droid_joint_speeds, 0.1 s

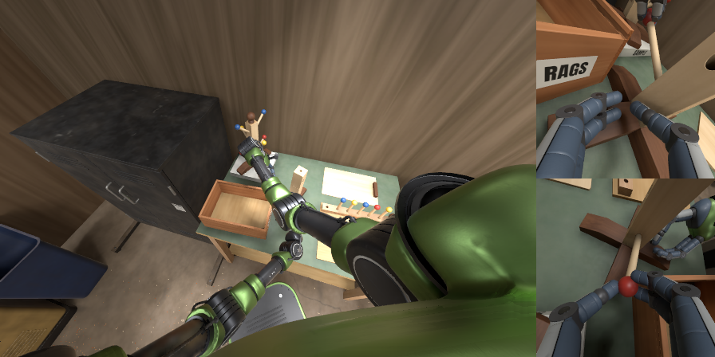R joints -7 35 62 -33 -91 -160, 610 -253 136, -51 -29 -81, -81 49 33, 13, tips 0 -15 144, 12 15 145, -12 15 145. L joints -67 16 54 -124 -32 -104, 467 -272 62, 91 -10 -40, 10 -89 45, 9, tips 0 14 145, 12 -13 147, -12 -12 147. Torso joints 665. Camera 101 -25 882, 56 -22 -80, -36 -93 0

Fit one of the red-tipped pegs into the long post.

[0.12, -0.36, 0.85, 0.25, 0.00, -0.08, 1.00, 0.000, 0.000, 0.000, 0.000, 0.000, 0.000, 0.000, 0.000, 0.000, 0.00, 0.00, 0.00, 0.00, 0.00, 0.00, 0.86, 0.000, 0.000, 0.000, 0.000, 0.000, 0.000, 0.000, 0.000, 0.000, 0.000]
